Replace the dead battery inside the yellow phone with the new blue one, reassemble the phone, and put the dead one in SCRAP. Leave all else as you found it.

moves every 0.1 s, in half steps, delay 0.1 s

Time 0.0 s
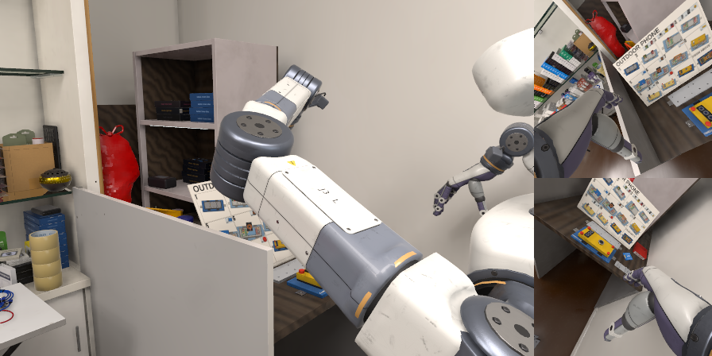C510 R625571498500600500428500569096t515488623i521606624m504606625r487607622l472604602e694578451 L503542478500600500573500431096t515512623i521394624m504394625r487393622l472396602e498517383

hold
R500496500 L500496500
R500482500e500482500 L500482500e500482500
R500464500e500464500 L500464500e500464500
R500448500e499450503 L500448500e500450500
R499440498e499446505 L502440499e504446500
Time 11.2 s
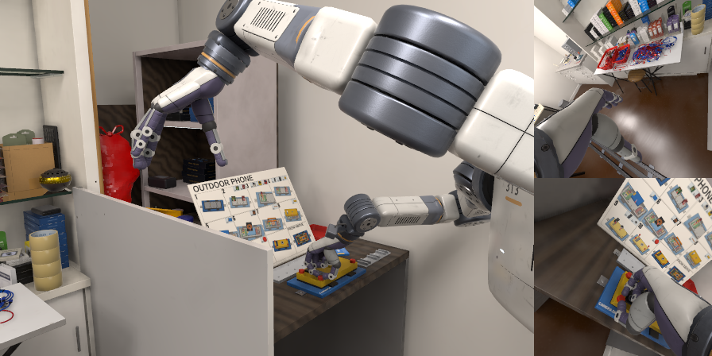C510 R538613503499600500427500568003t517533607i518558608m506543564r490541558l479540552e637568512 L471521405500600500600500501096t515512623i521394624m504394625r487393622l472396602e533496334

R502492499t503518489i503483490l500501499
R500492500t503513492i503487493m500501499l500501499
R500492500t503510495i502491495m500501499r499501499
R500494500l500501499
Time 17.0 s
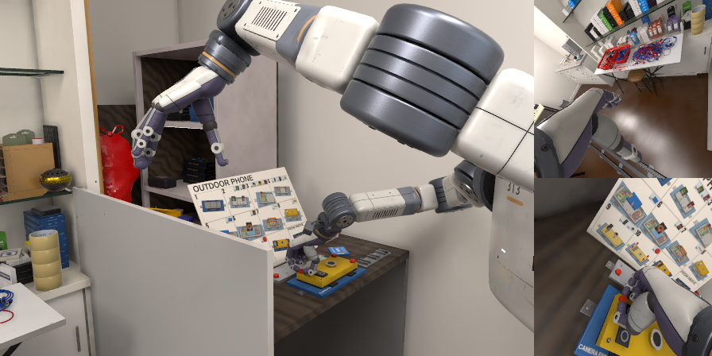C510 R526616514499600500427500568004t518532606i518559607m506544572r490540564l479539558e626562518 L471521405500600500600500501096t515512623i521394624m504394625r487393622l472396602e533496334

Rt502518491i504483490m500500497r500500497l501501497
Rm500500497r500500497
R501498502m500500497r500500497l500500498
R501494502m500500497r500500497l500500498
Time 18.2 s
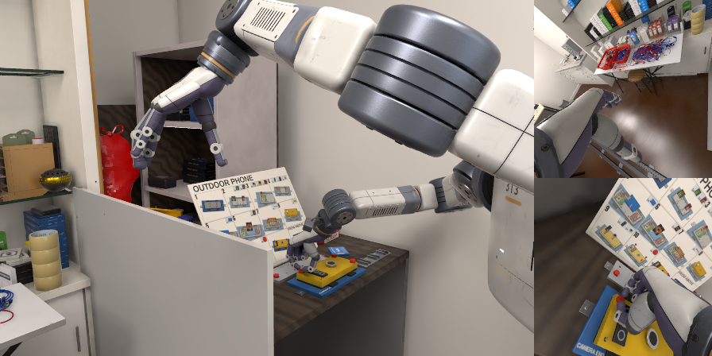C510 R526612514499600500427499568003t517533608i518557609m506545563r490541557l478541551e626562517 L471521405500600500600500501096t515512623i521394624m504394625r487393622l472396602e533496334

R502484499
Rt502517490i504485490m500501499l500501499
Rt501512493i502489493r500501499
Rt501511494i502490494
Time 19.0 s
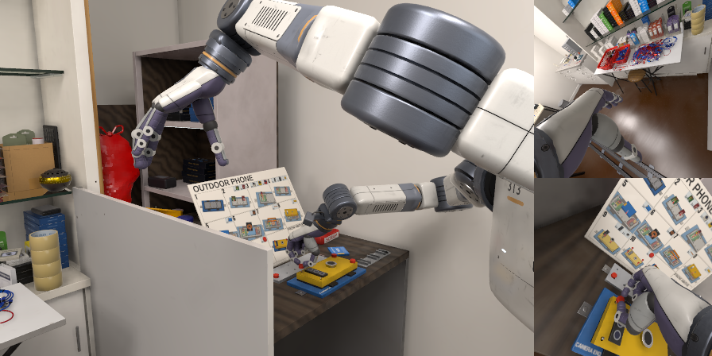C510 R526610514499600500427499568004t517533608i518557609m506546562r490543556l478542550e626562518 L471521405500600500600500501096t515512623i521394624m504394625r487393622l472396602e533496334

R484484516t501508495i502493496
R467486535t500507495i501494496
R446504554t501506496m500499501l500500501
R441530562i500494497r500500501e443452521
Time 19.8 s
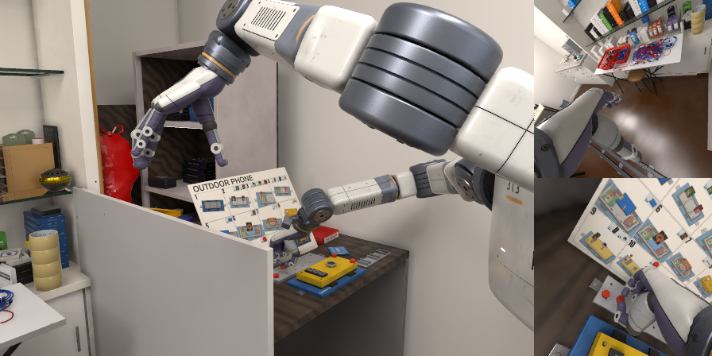C510 R514618527500600500427500568004t517533607i518558609m506545563r490543557l478541551e613551522 L471521405500600500600500501096t515512623i521394624m504394625r487393622l472396602e533496334

R498522501t500505498i501495497
R500514500t500504498m500500501r500499501l500500501
Rm500499502
Rr500499502l500500502
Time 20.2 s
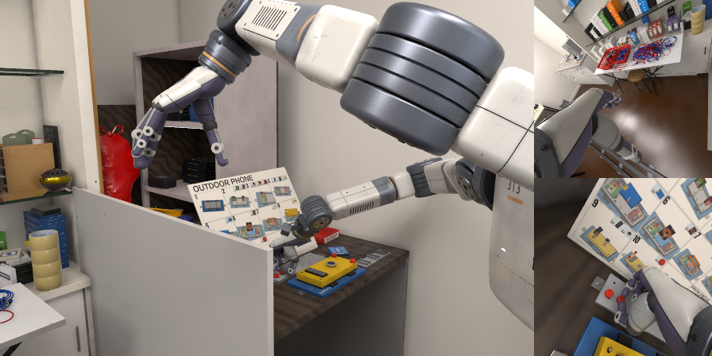C510 R514621527499600500427499568004t517533607i518558609m506545564r490542557l478541552e612551522 L471521405500600500600500501096t515512623i521394624m504394625r487393622l472396602e533496334

hold
hold
Rt500502499i500498499
R500500500t500500501i500499500r500500499l500500499
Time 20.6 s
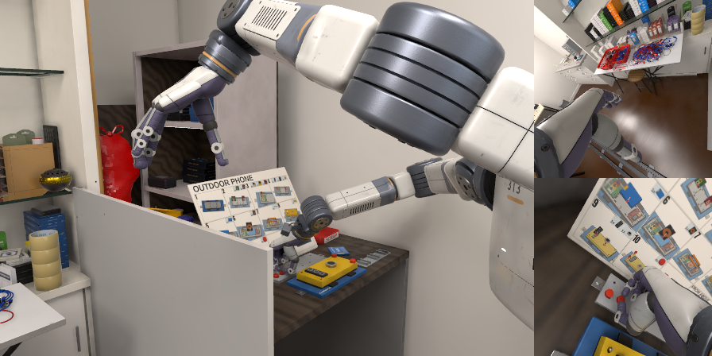C510 R514621527499600500427499568003t517533607i518558609m506544565r490542558l478541553e612551522 L471521405500600500600500501096t515512623i521394624m504394625r487393622l472396602e533496334

R500498500t500498500i500502500
R500492500t500495500i499505500
R507478500t500492500i499510499m500500502r500500502l500500501
R519462501t500496499i499507499m500500505r500498503l500500503
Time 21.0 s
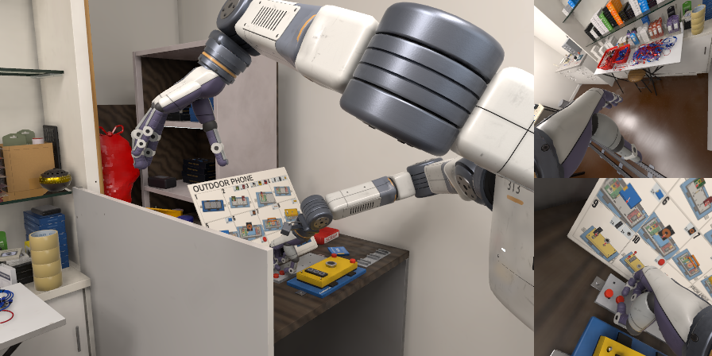C510 R514619527499600500427500568010t517528607i518563609m506544566r490542558l478541552e613552522 L471521405500600500600500501096t515512623i521394624m504394625r487393622l472396602e533496334

R549454501m500500506r500499506l501498505
R579452505m500500506l501499503
R602462508r500500504
R608472511l500500502
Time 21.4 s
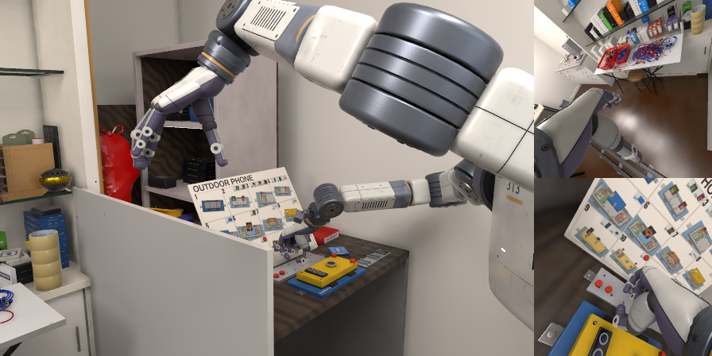C510 R527611528499600500427499568013t517527606i517567608m506544573r490541564l479540557e629562517 L471521405500600500600500501096t515512623i521394624m504394625r487393622l472396602e533496334

R613486511m500500501r500500502e605558437
R612494509e597566423
R613504508m500500501l500500501e591570410
R609510509e578568404
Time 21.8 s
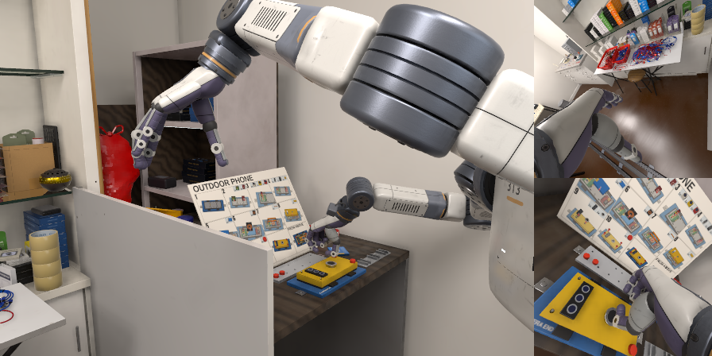C510 R548609530499600500427499568013t517527606i517567608m506544574r490541566l478540559e648574503 L471521405500600500600500501096t515512623i521394624m504394625r487393622l472396602e533496334

R596520507e565548414
R576526504e549538425
R550528503l501499501e528530445
R529528502e511530459
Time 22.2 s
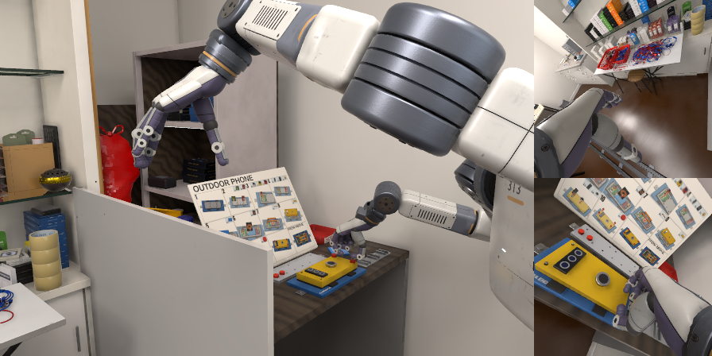C510 R564613531499600500427499568013t517527606i517567608m506544574r490541566l478539559e658582488 L471521405500600500600500501096t515512623i521394624m504394625r487393622l472396602e533496334

R510520501e501520478
R503512501
hold
hold
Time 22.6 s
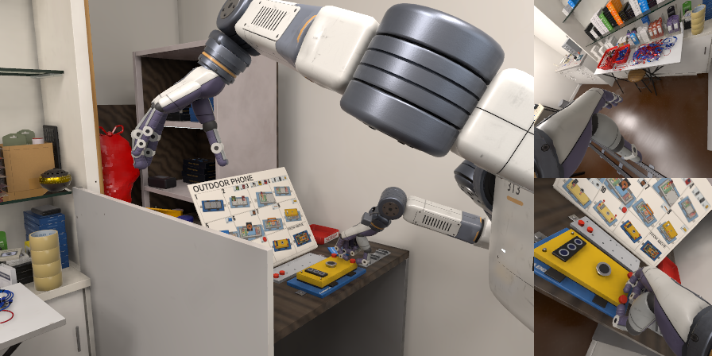C510 R565616531499600500427500568013t517527606i517567608m506544574r490541566l479539560e659585485 L471521405500600500600500501096t515512623i521394624m504394625r487393622l472396602e533496334

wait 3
Rt501505500i501495500
hold
R501502502
Ri500495500
Rt500497500
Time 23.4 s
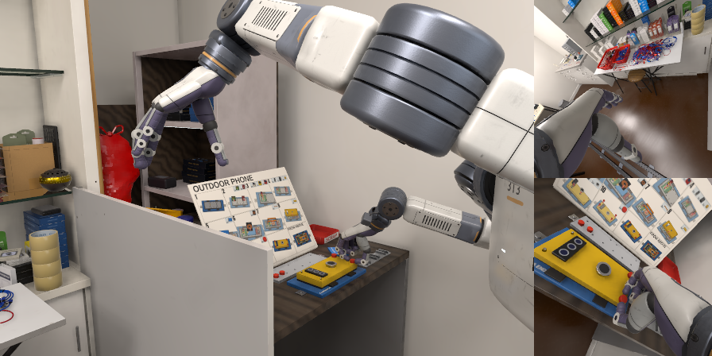C510 R565616531499600500427500568007t518531607i518562607m506544574r490540566l479539560e659585485 L471521405500600500600500501096t515512623i521394624m504394625r487393622l472396602e533496334

Ri500496501
Rt500502499i500498499
Rt501510496i502492496m500500498r500500498l500501498
Rt502517492i503486491m500500497r500500497l500500497
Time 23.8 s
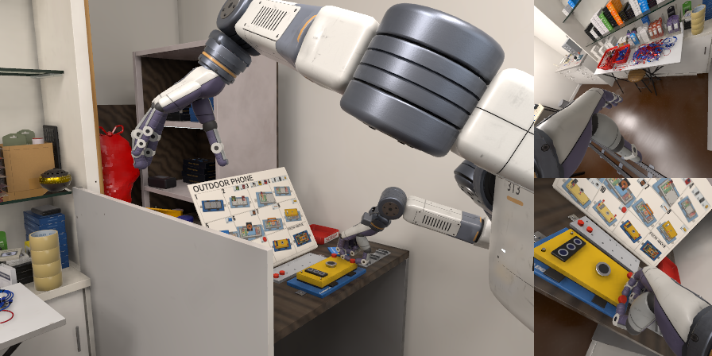C510 R565616531499600500427499568006t518530606i518559608m506544574r490540566l479539560e659585485 L471521405500600500600500501096t515512623i521394624m504394625r487393622l472396602e533496334

Rt502517491i503485490m500500497l501500497
Rt502518491i503483490m500500497r500500497l501500497
Rm500500497r500500497
R499498498m500500497l500500498
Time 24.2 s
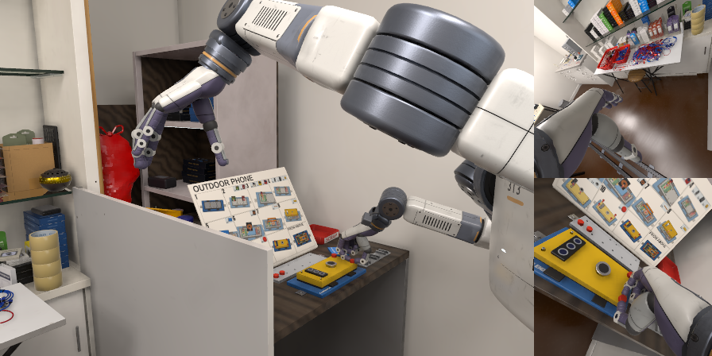C510 R565616531499600500427499568003t518533606i519559608m507544570r490540562l479539556e659585485 L471521405500600500600500501096t515512623i521394624m504394625r487393622l472396602e533496334

R500494500m500500497r500500497l500500498
R500490500
R500486500i504482488m500500497r500501497l500501498
R500482500
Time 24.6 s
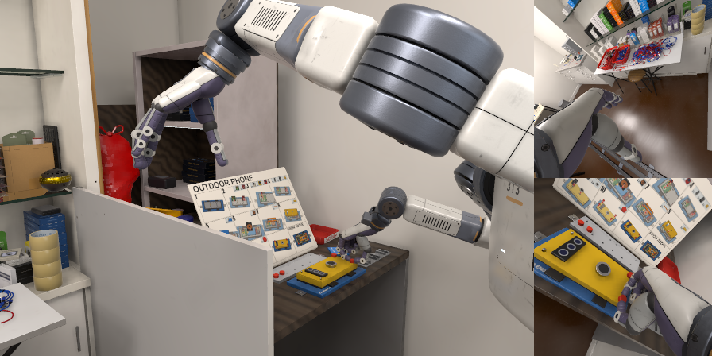C510 R565615531500600500427500568003t518533607i518559609m507544567r491540559l479539554e659584485 L471521405500600500600500501096t515512623i521394624m504394625r487393622l472396602e533496334

R500480500m500500497l500501498
R499480498t502517489m500501498r499501498
R499482498t502520488i504481488m500501498l500501499
R499492498t502519489i504483490r499501499l500501499
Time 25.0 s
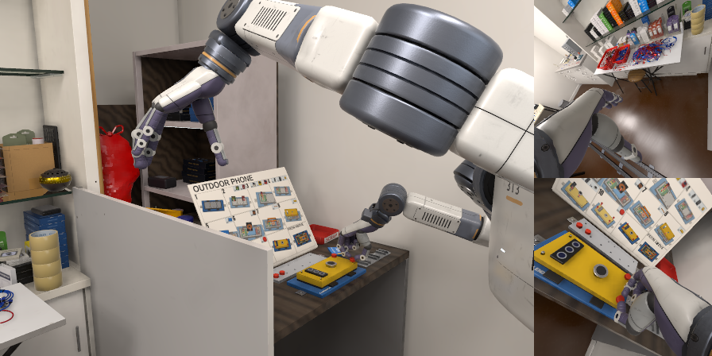C510 R565612531499600500427499568003t517533607i518557608m507544564r490541557l479540552e658584486 L471521405500600500600500501096t515512623i521394624m504394625r487393622l472396602e533496334

R500492500t502514492i503487493m500501498r500501499
R500492500t502510494i502490495l500501499
Rr500501499
hold
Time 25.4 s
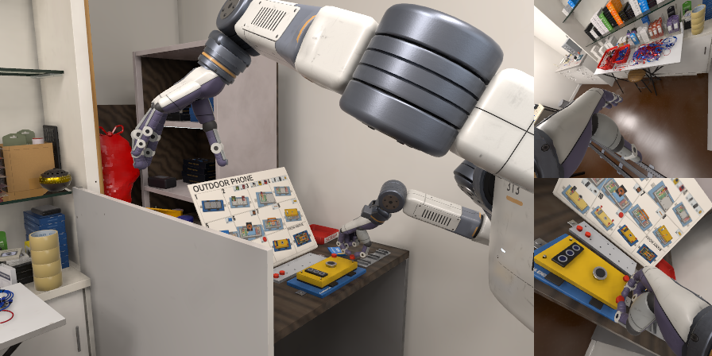C510 R565611531499600500427500568004t517533608i518557609m507545562r490542556l478542551e658583487 L471521405500600500600500501096t515512623i521394624m504394625r487393622l472396602e533496334

Rm500500501
R501500502
R498498501i501492495
R487492501t501508495i501493496
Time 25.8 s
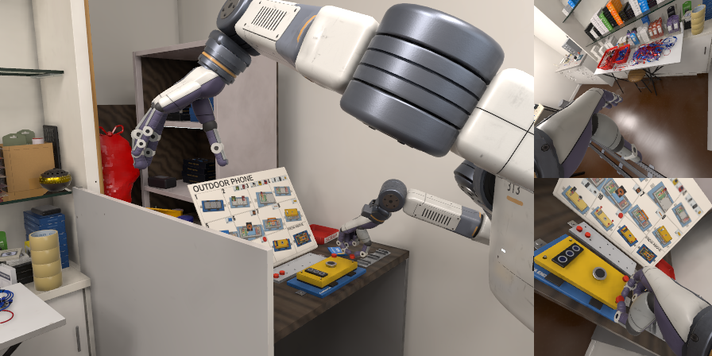C510 R565610531500600500427500568004t517533608i518557609m507545563r490543555l478542550e658583487 L471521405500600500600500501096t515512623i521394624m504394625r487393622l472396602e533496334

R468484500t501507496i501494497
R438484501
R415488501t501506497i501495497r500500501l500500501
R399496501m500499501
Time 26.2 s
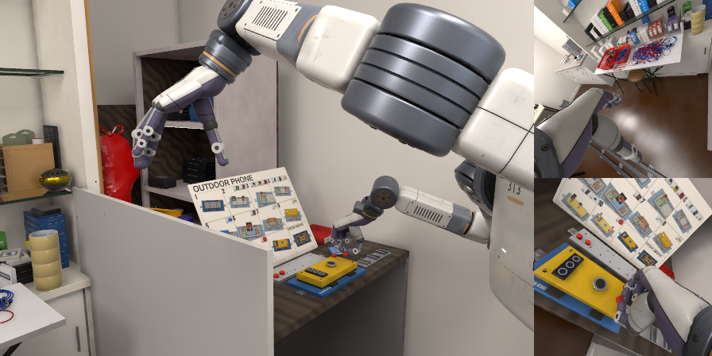C510 R555608531500600500427500568004t517533607i518557609m507546563r490543555l478542550e650583494 L471521405500600500600500501096t515512623i521394624m504394625r487393622l472396602e533496334

R395502503t501505497r500500502l501499501
R394510501i501496498m500499502l501499501e413484557
R397516502l501499501e414480552
R402526502t501506497i501495497
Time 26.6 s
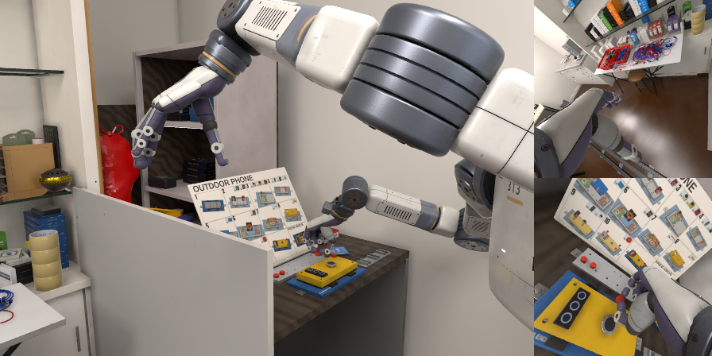C510 R535609532500600500427500568003t518533607i518558609m507544564r490543557l478541552e634581505 L471521405500600500600500501096t515512623i521394624m504394625r487393622l472396602e533496334

R409534502i501494497
R427540501t501507496m500501499r500500499l500501499
R449540500i501493496
R469536499t501508496m500501498
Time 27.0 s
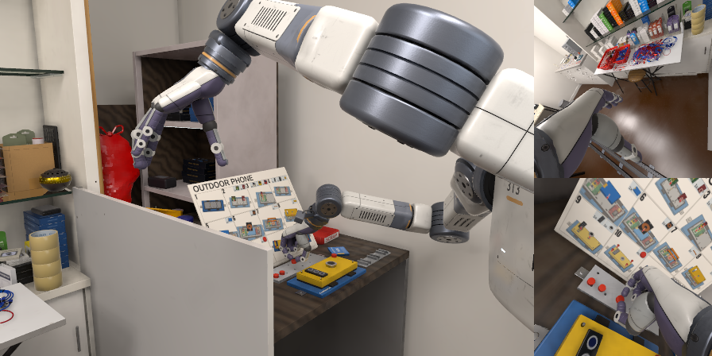C510 R521616532500600500427500568004t518533607i518558609m507545564r490543557l478542551e621579510 L471521405500600500600500501096t515512623i521394624m504394625r487393622l472396602e533496334

R484528500m500500499
R494520501r500501499
R497514499
R500508500
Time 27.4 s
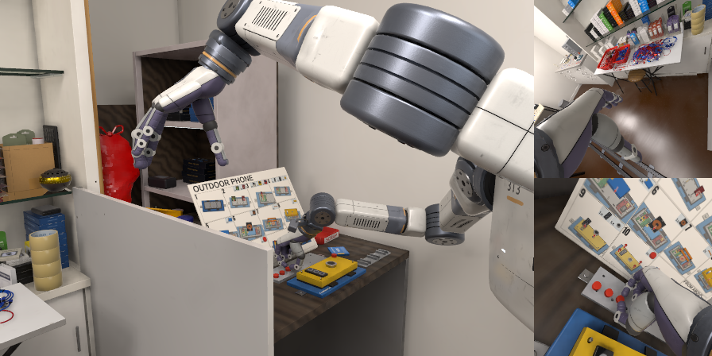C510 R519621532500600500427500568004t518533607i518558609m507545563r490543556l478542551e620581509 L471521405500600500600500501096t515512623i521394624m504394625r487393622l472396602e533496334

hold
hold
Rt501504498i501496498
R500500500t499500500i500499500
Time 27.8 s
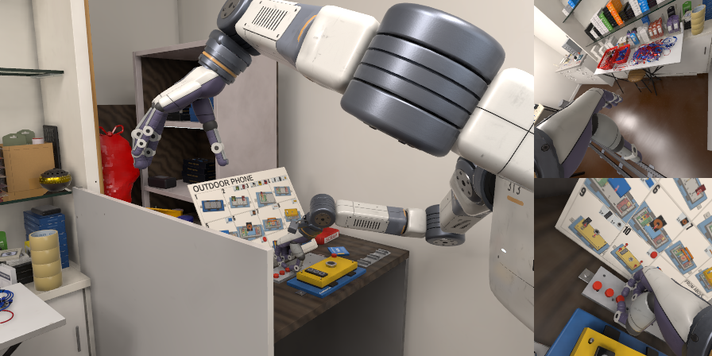C510 R519621532499600500427499568004t518533607i518558609m507545563r490543556l478542551e620581509 L471521405500600500600500501096t515512623i521394624m504394625r487393622l472396602e533496334

R502498499t500498500i500502500
R502492499t500495500i499505500
R505478501t500491501i499510500m500499503r500499502l500499501
R514462504t500496500m500499507r500498506l501498505
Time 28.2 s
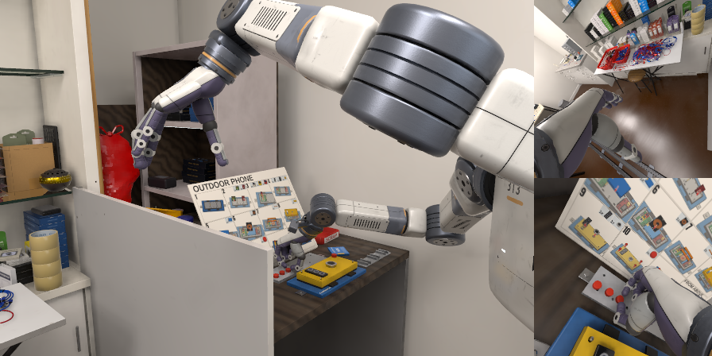C510 R519619532500600500427500568011t518528607i518562609m507545563r490543556l478542551e620581509 L471521405500600500600500501096t515512623i521394624m504394625r487393622l472396602e533496334

R537450511t500499499i500504499m500498507r500499504l500499503
R564448518i500501499m500499507r500497504l501498504
R586460524m500500505r500498504l501498503
R598474529r500499505
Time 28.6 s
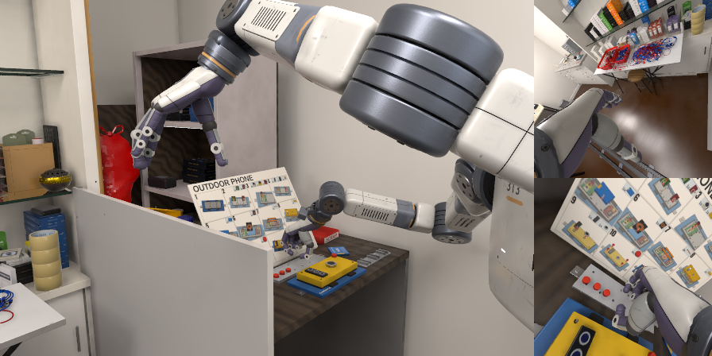C510 R529610535499600500427499568013t518527606i517567608m507543572r490540562l479539556e628580508 L471521405500600500600500501096t515512623i521394624m504394625r487393622l472396602e533496334

R600492530l500500502e581506465
R598504529r500500502
R586518524l500500501
R567526519l500500502
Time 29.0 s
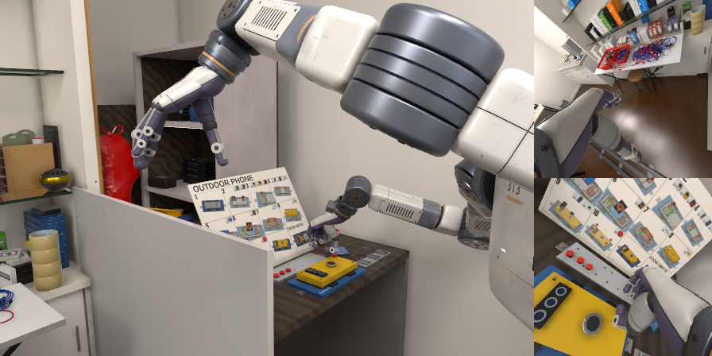C510 R547610540499600500427499568013t518527606i517567608m507544574r490540566l479539558e643581500 L471521405500600500600500501096t515512623i521394624m504394625r487393622l472396602e533496334

R542530513
R523528508
R508520502
R503512501
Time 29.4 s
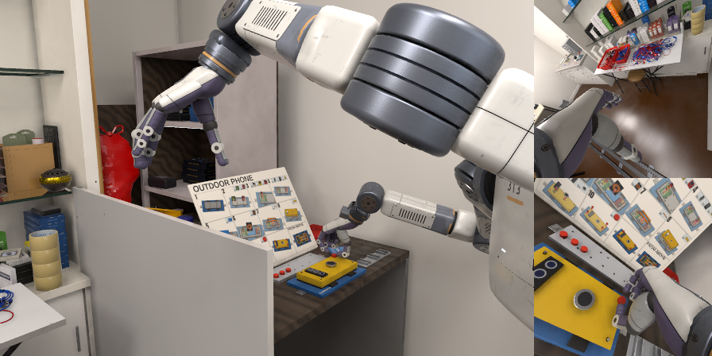C510 R553615542499600500427500568013t518527606i517567608m507544574r490540566l479539560e648583496 L471521405500600500600500501096t515512623i521394624m504394625r487393622l472396602e533496334

hold
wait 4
Rt500505500i500495500
R498500501
hold
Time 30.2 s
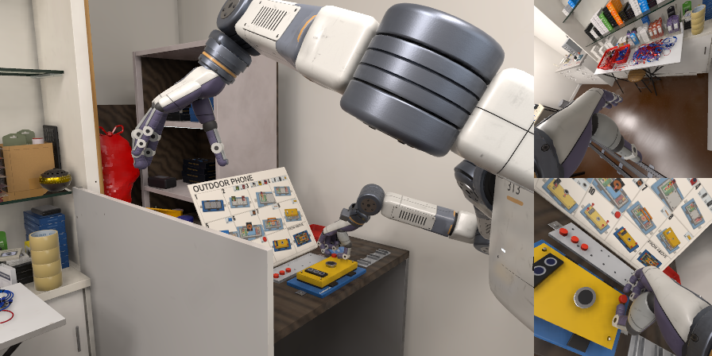C510 R553616542500600500427500568010t518529606i517565608m507544574r490540566l479539560e647583496 L471521405500600500600500501096t515512623i521394624m504394625r487393622l472396602e533496334

Ri501495500
Rt500497500i501495500
Ri501495500
Rt500499500i500500499
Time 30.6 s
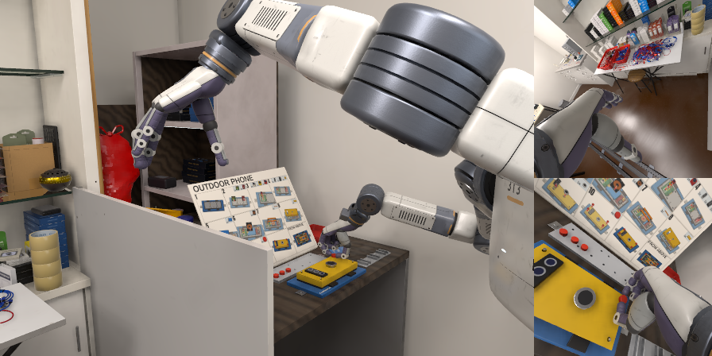C510 R553616542499600500427500568007t518530607i518559608m507544574r490540566l479539560e647583496 L471521405500600500600500501096t515512623i521394624m504394625r487393622l472396602e533496334

Rt501508497i501494496m500500499r500501499l500500498
Rt501515494i502488493m500500497r500500497l501500497
Rt502519491i503484491
Rm500500497r500500497l501501497
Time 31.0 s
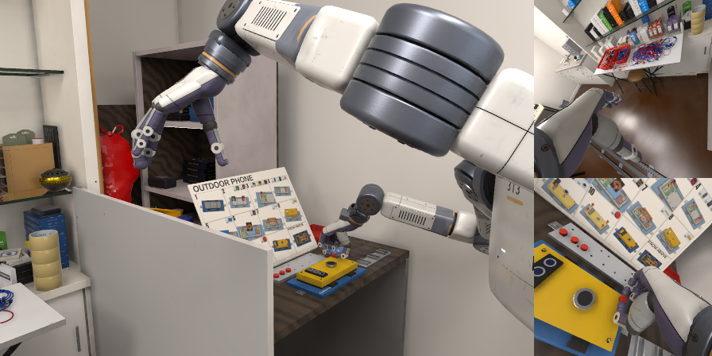C510 R553616542499600500427500568004t518532606i518558607m507544572r490540564l479539558e647583496 L471521405500600500600500501096t515512623i521394624m504394625r487393622l472396602e533496334

Rt502518490i504483489m500500497r500500497
R501500502t501514493i503486492m500500497l501501498
R501496502t501509495i502490494m500500497r500500497l500500498
R501490502t501508496i502491495m500500497l500500498
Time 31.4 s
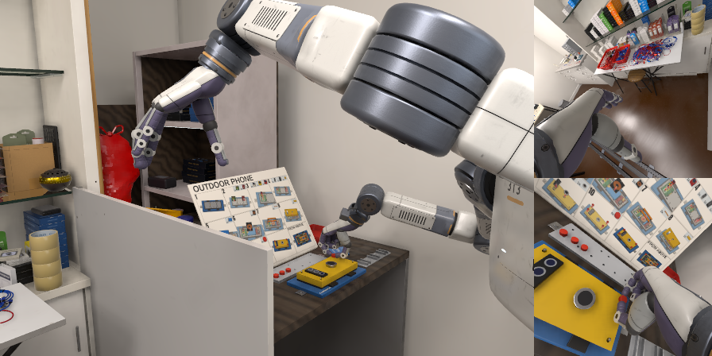C510 R553616542499600500427500568004t518532607i518559608m507544568r491540561l479540555e647583496 L471521405500600500600500501096t515512623i521394624m504394625r487393622l472396602e533496334

R501486502t501510495i502489494m500500497r499500497l500500498
R500482500t501511494i503487493m500500497l500501498
R500484500t501514492i503486491m500500497r500501498
R499484498t501515491i502485490m500501498
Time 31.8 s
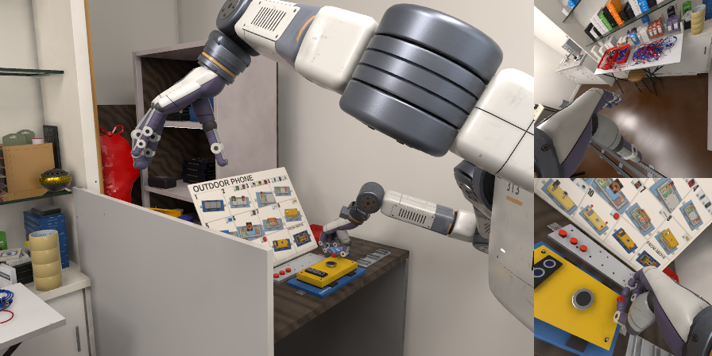C510 R554614543500600500427500569003t519533607i523557609m507544565r490540558l479540552e647583497 L471521405500600500600500501096t515512623i521394624m504394625r487393622l472396602e533496334

R498482497t501517489i498485488l500501499
R500478500t503518488i502483486m500501499r499501499
R502486499t501516490i504485489l500501499
R500492500t499512493i502489493r499501499l500501499
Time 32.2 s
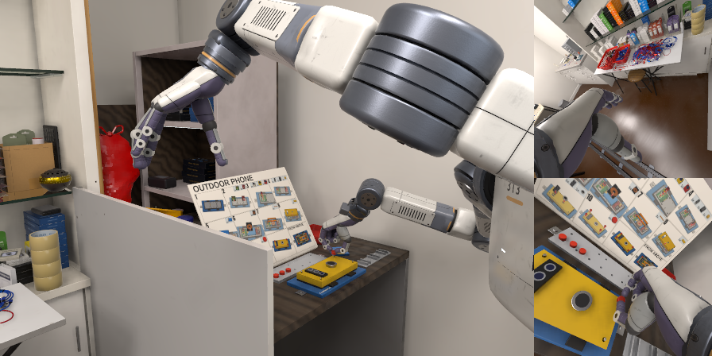C510 R553611542499600500427499568004t519533607i518557608m507545563r490541557l478541551e647582497 L471521405500600500600500501096t515512623i521394624m504394625r487393622l472396602e533496334

R498496501t499508495i502492495r500501499
hold
Rt499508495r500502499
hold
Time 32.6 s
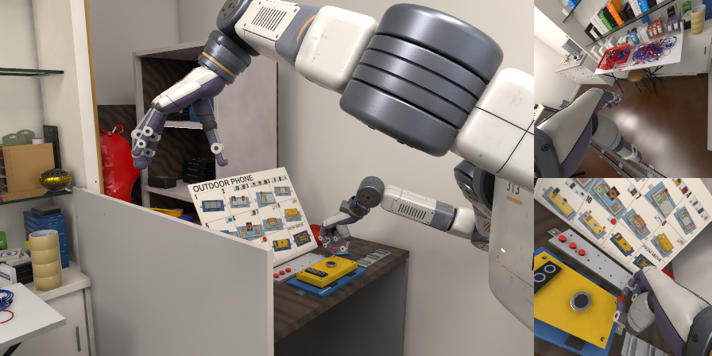C510 R553610542500600500427500568004t519533607i519558608m507545562r490542556l478542551e647582498 L471521405500600500600500501096t515512623i521394624m504394625r487393622l472396602e533496334

R497500499t499507496i501493496r500501500
R483492498t499505496i501494496
R464482493t498504497i500495497
R432484486
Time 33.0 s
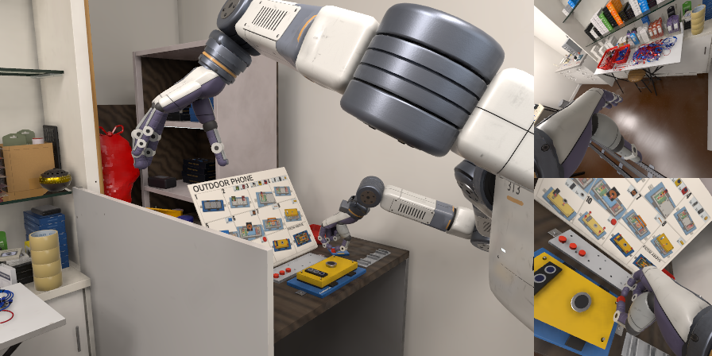C510 R551609542499600500427499568004t519533607i519558608m507545562r490543556l478542551e645581500 L471521405500600500600500501096t515512623i521394624m504394625r487393622l472396602e533496334

R407496480t498503498i500496498e430482547
R393514479t499502498m500500501r500499501l501499501
R394528481m500500502
R414542483l501499502
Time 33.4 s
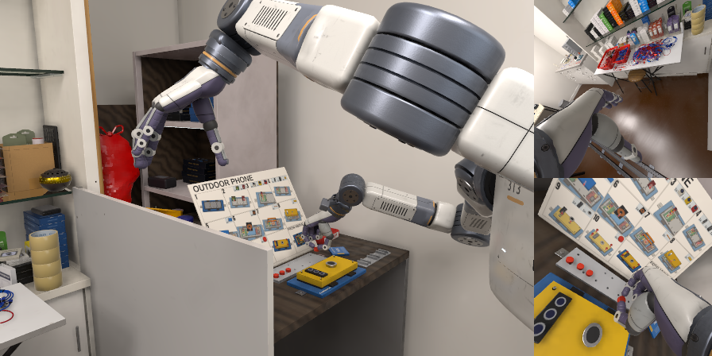C510 R534610539500600500427500568004t518533607i518558608m507545563r490543556l478542551e631578508 L471521405500600500600500501096t515512623i521394624m504394625r487393622l472396602e533496334

R439548487i501495497l500500501
R464546491t499503498
R484538496t499504498i501494497m500500499l500500499
R492526498t499501499i501496498
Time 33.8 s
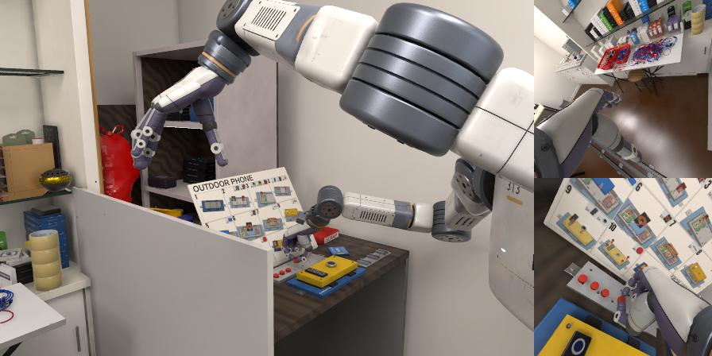C510 R523618536500600500427500568004t518533607i518558608m507545564r490542557l478541552e623579509 L471521405500600500600500501096t515512623i521394624m504394625r487393622l472396602e533496334

R498518501m500499501r500500501l501500500
Rl501500501
Rm500499502r500500502l501499502
Rm500500502
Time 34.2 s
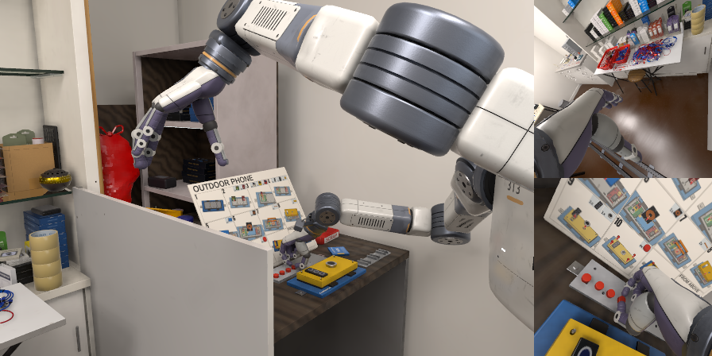C510 R523621536500600500427500568004t518533607i519558608m507544565r490542558l479541552e623580509 L471521405500600500600500501096t515512623i521394624m504394625r487393622l472396602e533496334

hold
hold
Rt500501499i500498499
Rt500501500i500499500m500500499
R500496500t500498500i500502500
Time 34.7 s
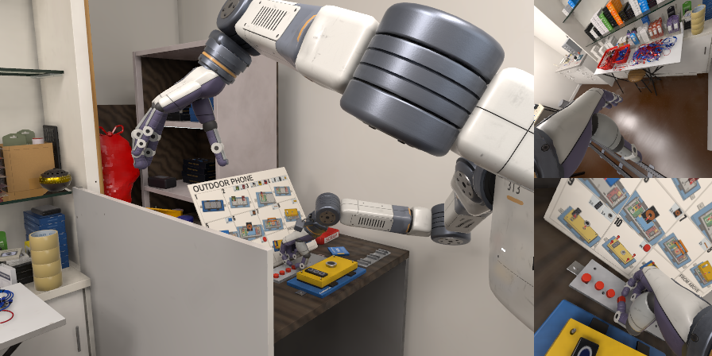C510 R523621536499600500427500568004t518533607i518558608m507544566r490542559l479540553e623580509 L471521405500600500600500501096t515512623i521394624m504394625r487393622l472396602e533496334

R502490499t500495501i500505500
R505474497t499489500i499512500m500499502r500499501l500500501e503486510
R512460493t499489500i498515499m500499505r500500502l500500503
R537446483t499491500m500500506r500501503
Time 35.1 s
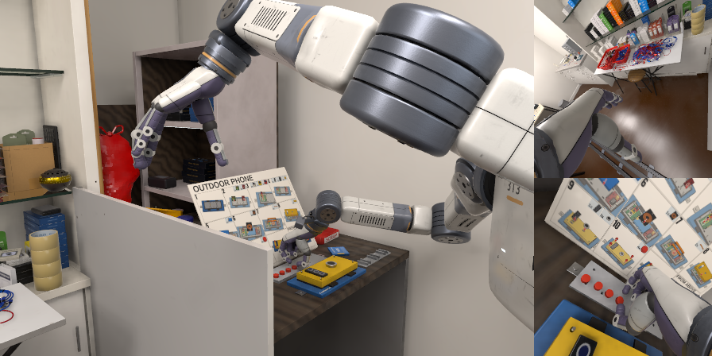C510 R524617536499600500427499568018t517523607i518569608m507543568r490542560l479540554e624578510 L471521405500600500600500501096t515512623i521394624m504394625r487393622l472396602e533496334

R565446472t500496499m500500506r500501503l500500503
R589462462r500500502
R599482459t500500499r499500502l500500502
R589508462
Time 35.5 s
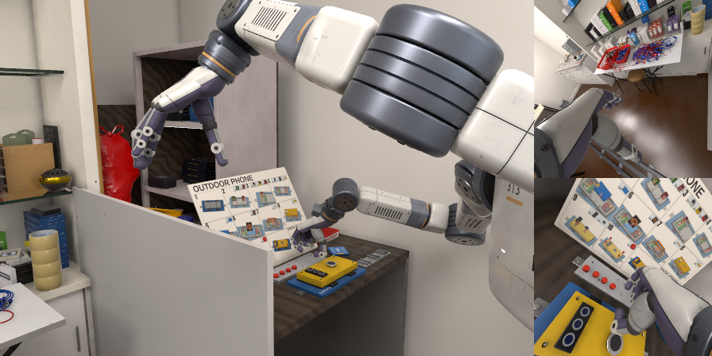C510 R538609530499600500427499568025t517519606i516575607m507543574r490542563l478540557e637581504 L471521405500600500600500501096t515512623i521394624m504394625r487393622l472396602e533496334

R571524471r500499501
R545534481r500499501l500499501
R522532490
R507522496r500499501
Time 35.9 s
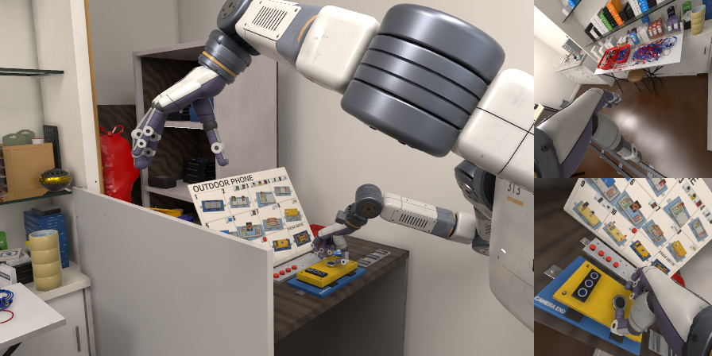C510 R548614525499600500427499568025t517520606i516575607m507543574r490541564l478539559e647584496 L471521405500600500600500501096t515512623i521394624m504394625r487393622l472396602e533496334

R502512499l501500501
Rr500499501
R500502500r500499501
Re500492504
